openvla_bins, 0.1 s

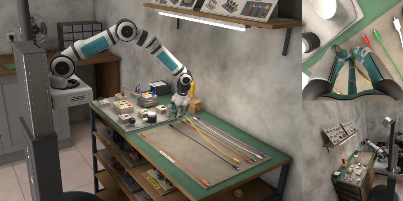R 154 87 1765, -12 85 51, 54 49 -68, 5, tips 0 -8 140, 9 -4 146, 8 7 144, -9 8 144, -10 -4 146. Base. Camera 817, 2 -92 -38

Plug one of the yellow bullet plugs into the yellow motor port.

128 128 128 128 128 128 45 128 128 128 128 128 128 128 128 128 128 128 128 128 128 128 128 128 128
